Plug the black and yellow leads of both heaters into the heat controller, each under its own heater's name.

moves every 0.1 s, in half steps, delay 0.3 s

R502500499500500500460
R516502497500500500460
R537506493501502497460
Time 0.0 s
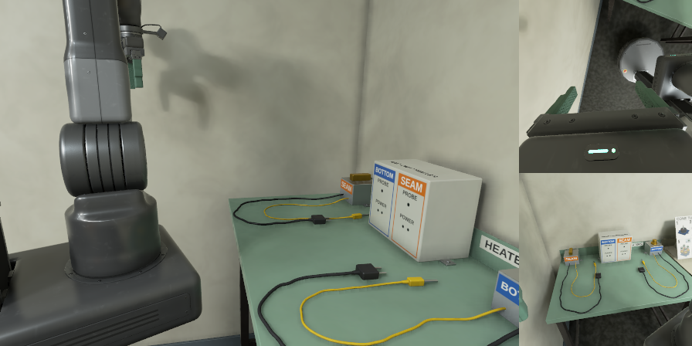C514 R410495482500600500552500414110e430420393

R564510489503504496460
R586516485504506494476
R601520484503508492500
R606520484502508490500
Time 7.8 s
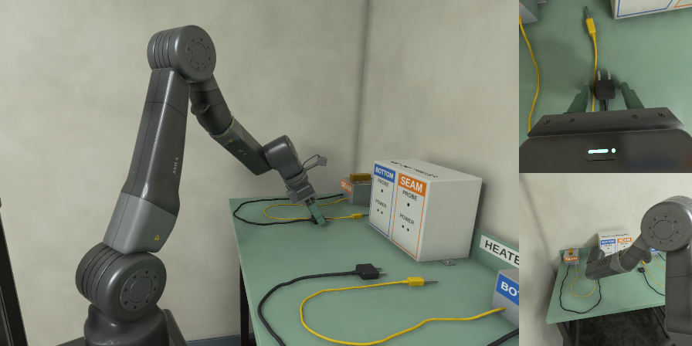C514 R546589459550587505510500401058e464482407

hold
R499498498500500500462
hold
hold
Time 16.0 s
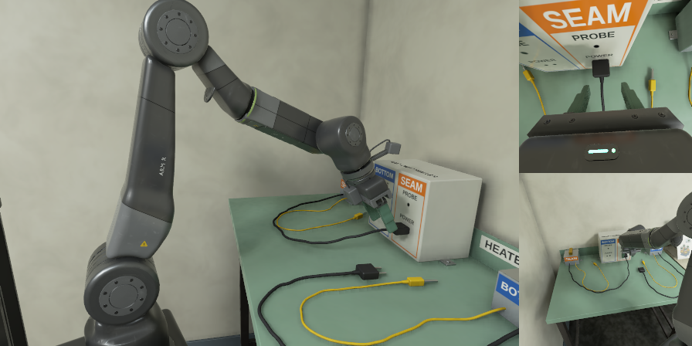C514 R568571409550586508516500401058e459476383

R475522445498504501500
R482514464
R492508484
hold
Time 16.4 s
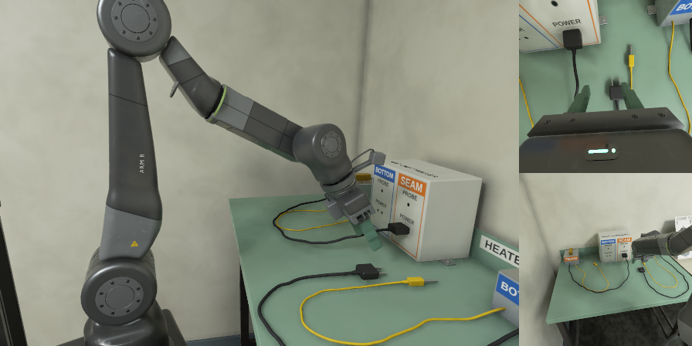C514 R557576393550586507513500401058e452475378

R500500500
hold
R500502500500500500492
R503514501
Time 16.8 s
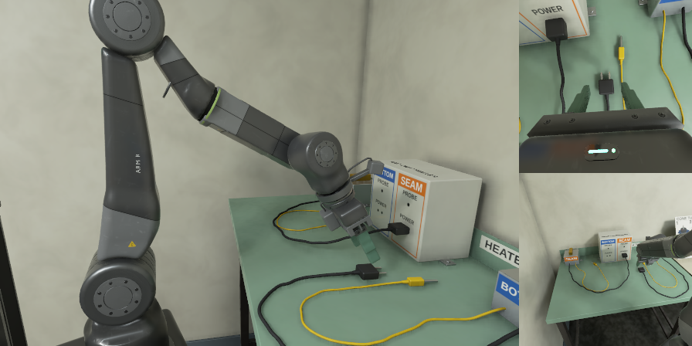C514 R556577390550587507513500401058e451475378

R503530501
R504542500
R504544500
R504536500
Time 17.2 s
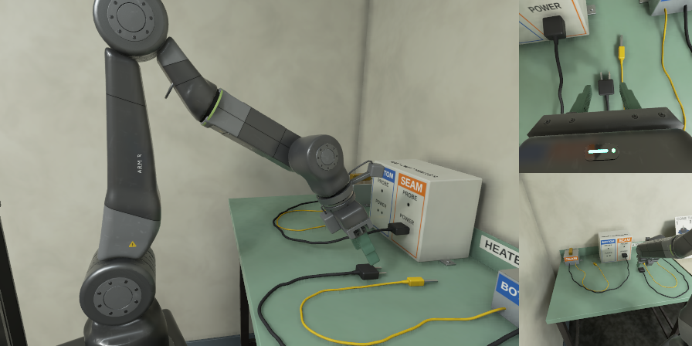C514 R556581390549587507513500401050e454475379

R503524501
R500512500
hold
hold
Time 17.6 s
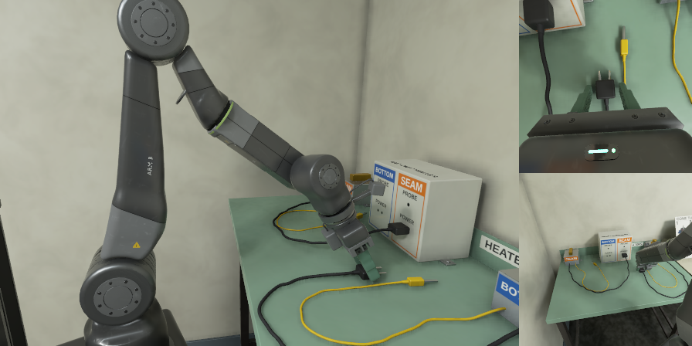C514 R558589390549587507513500401050e461476381

hold
R498500501500500500460
R498500501500500500460
R500500500500500500460
R500498500500500500460
R500498500500500500490
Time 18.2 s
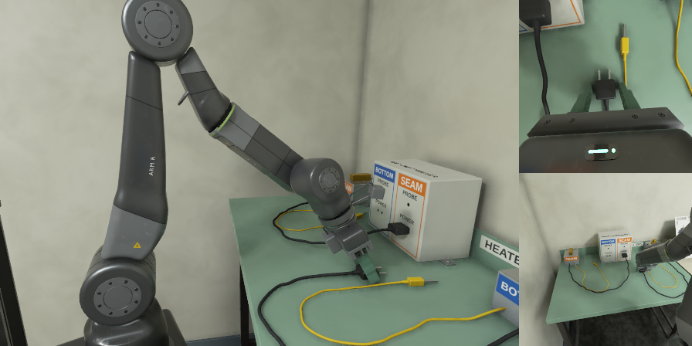C514 R557589390549587507513500401046e461476381

R498498501500500500490
R498500501500500500490
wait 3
R499498498
hold
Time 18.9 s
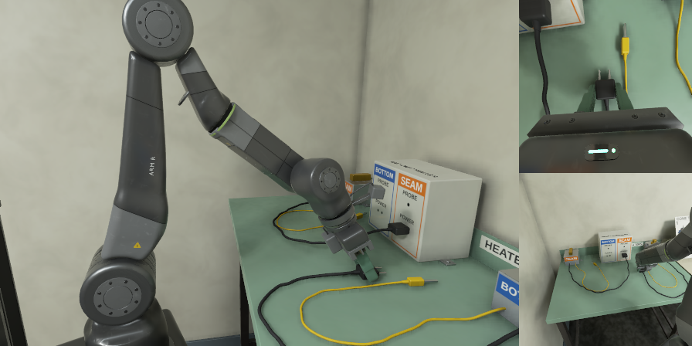C514 R558589390549587507513500401035e461476381

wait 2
R498478501
R498454501
R498426501
R500406500
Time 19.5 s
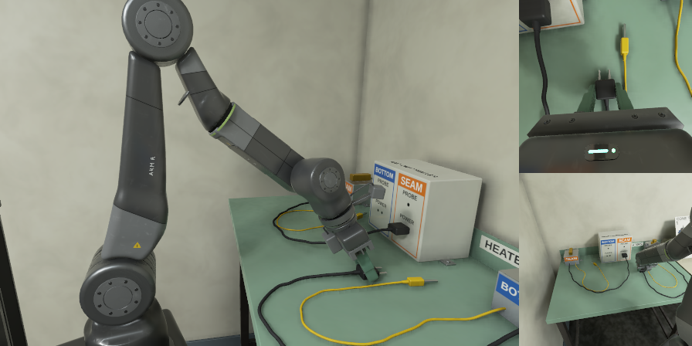C514 R558589390549587507513500401035e460476380

R500398504
R502402513
R507426541500498500500
R512458570
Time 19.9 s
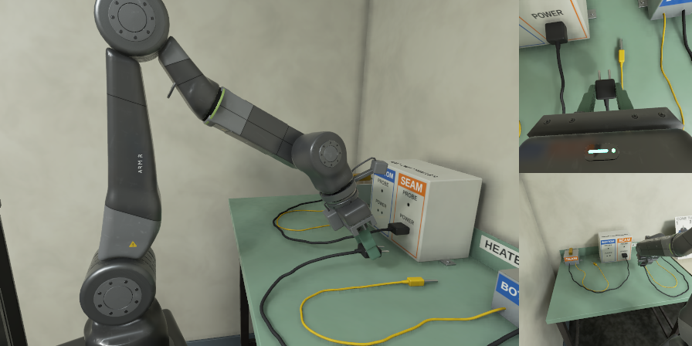C514 R558572390550587507513500401035e448474377

R516500588500498500500
R517528594499496498500
R515542595
R514544593
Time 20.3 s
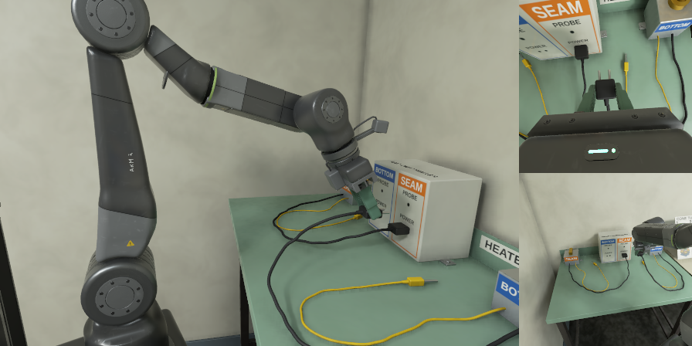C514 R560559401549587507514500401035e449474378

R516544592502498499500
R515542590
R518538582
R521532570500498500500
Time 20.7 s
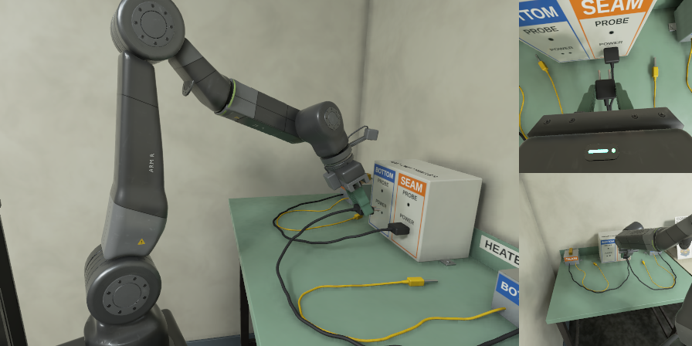C514 R564568422550587507515499401035e460477388

R521520548
R519508526
R512502510
hold
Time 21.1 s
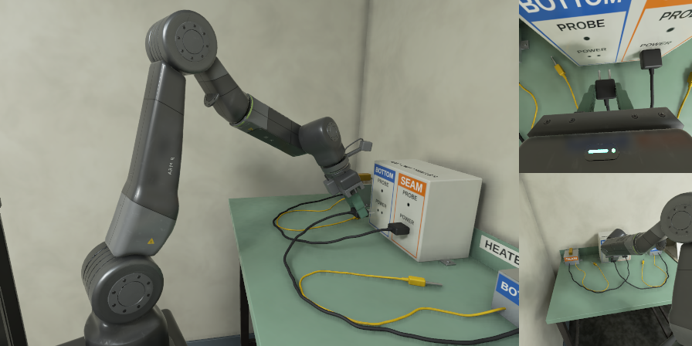C514 R568576439549587507516499401035e469481398

hold
R498496496
hold
R502498499
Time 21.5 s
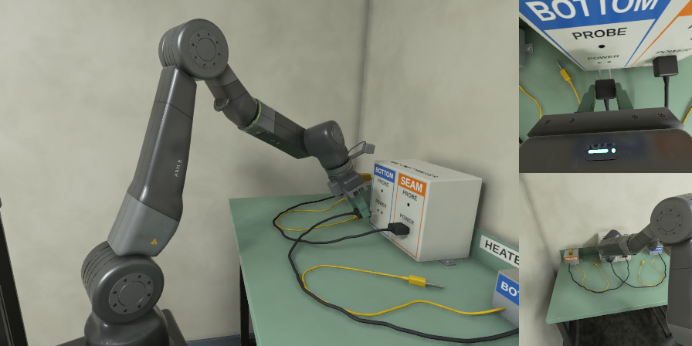C514 R571577441550586508517499401035e471482399

R509498500
R518498500503500501500
R521498503
R521500503
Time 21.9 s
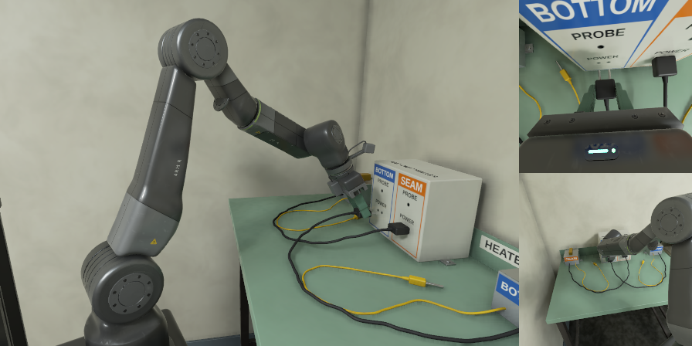C514 R571577441550586508517499401035e471482399

R521500503499500498500
R521500503
R527502505501500497500
R527502505
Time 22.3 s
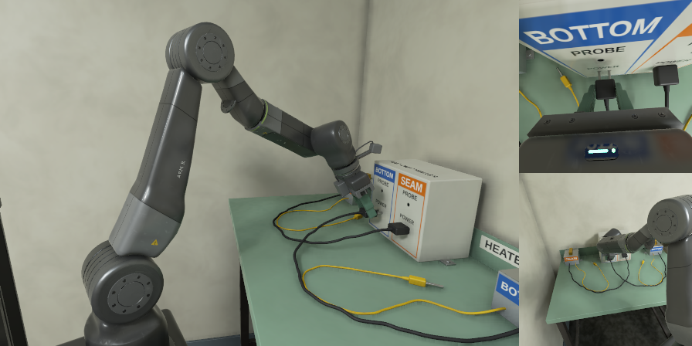C514 R576577442549587509517500401035e474484401

R531504505502500495500
R534504506
R527504505
hold
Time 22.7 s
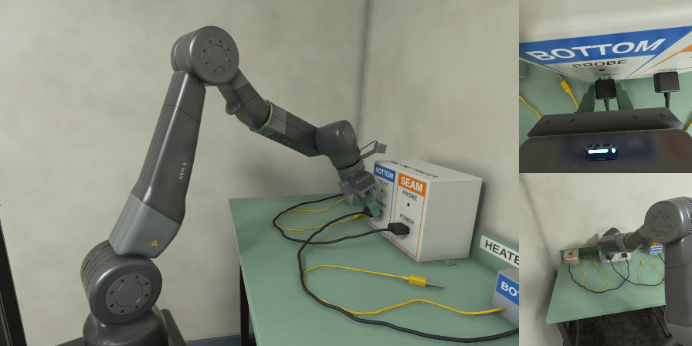C514 R578577442549587508517500401035e477485402

hold
R512502501501500497500
R499498498
R496498497500500500500
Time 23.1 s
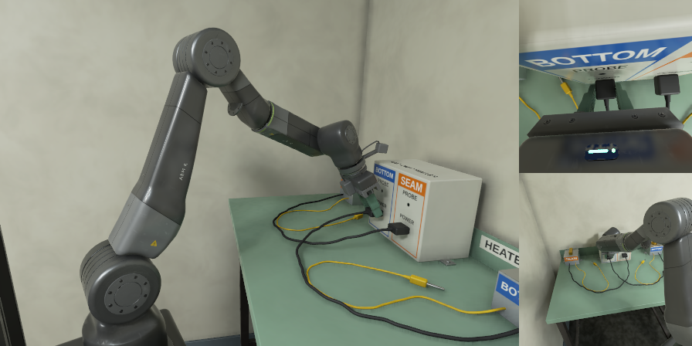C514 R579577442549587508517500401035e477485402

hold
hold
R498498496499500498514
hold
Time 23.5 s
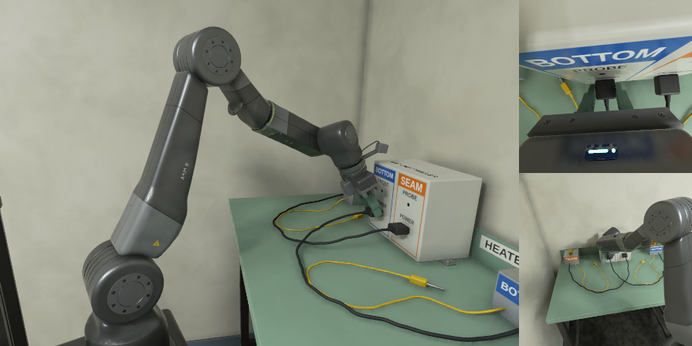C514 R579577442549587509517500401035e476484401

hold
hold
hold
hold
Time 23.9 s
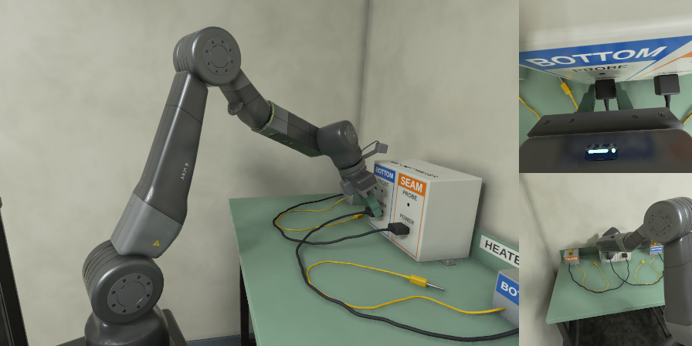C514 R579577442549587508517500401038e476484401

hold
hold
R486486498
R472472502
R461466526500496500500
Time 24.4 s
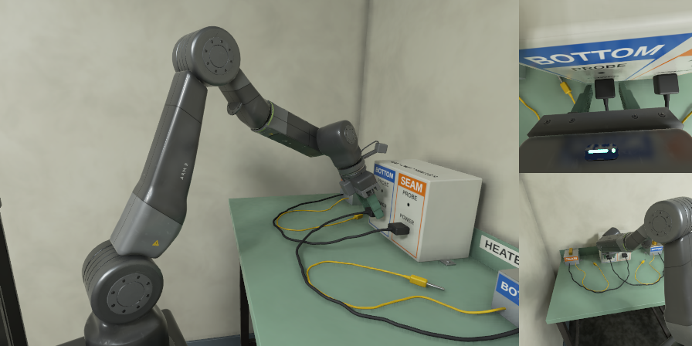C514 R579577442549587508517500401049e476484401

R458470552500490500500
R472488578500482500500
R492510588500476500500
R512526579501476502500
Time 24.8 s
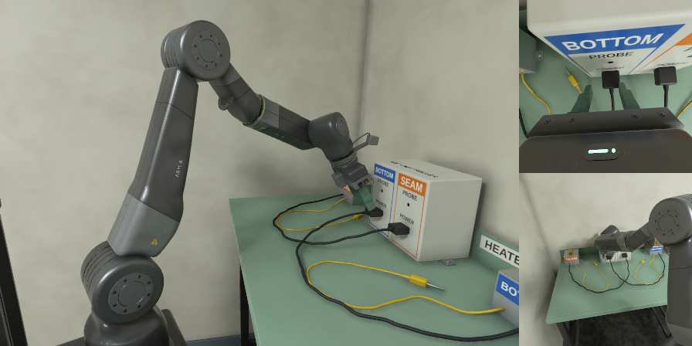C514 R572571448549586510520500402049e470482400

R522528558500480500500
R524524535502488499500
R519516515502494499500
R510508502
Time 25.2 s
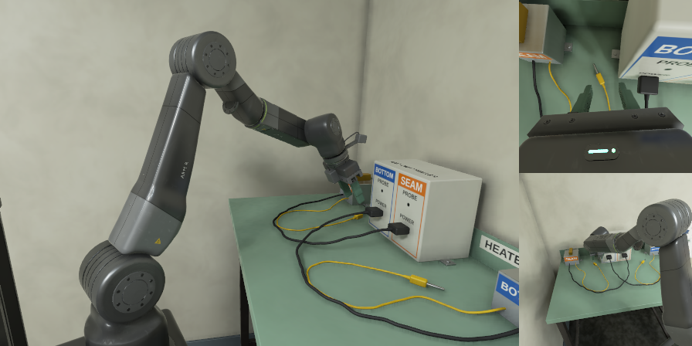C514 R573575464546587517536499407049e475486409

R502500499500498500500
R499498498
hold
hold
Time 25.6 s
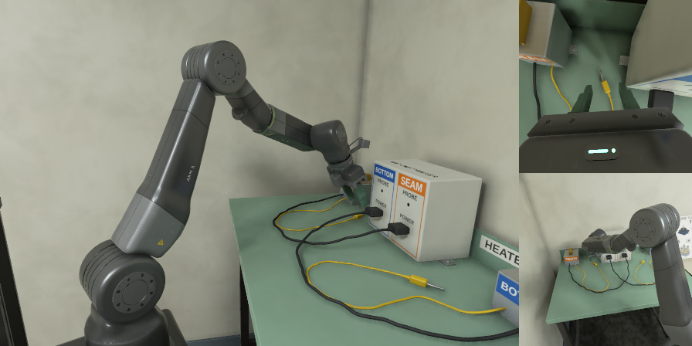C514 R576577467546587519539500408049e478488411

hold
R502516499500500500490
R503532501
R505542502
R504542500
R504536500
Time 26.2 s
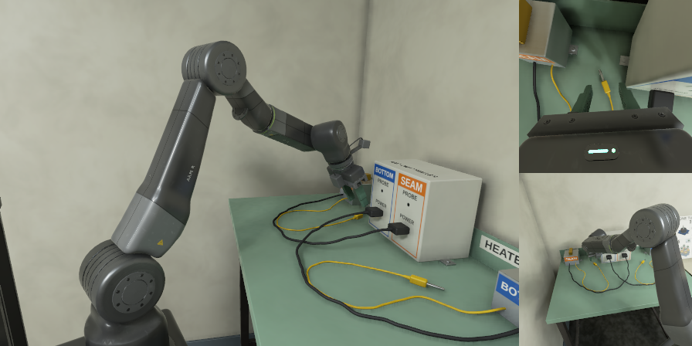C514 R576580467546587519539500408047e480489412

R502524499502500499500
R500510500
hold
hold
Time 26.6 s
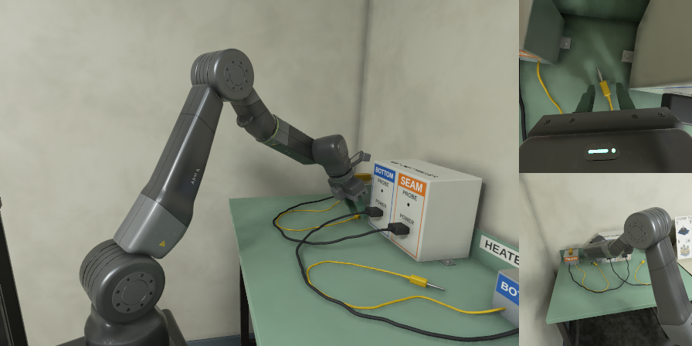C514 R578589467546587519539500408039e483492414

hold
R499500498500500500461
hold
hold
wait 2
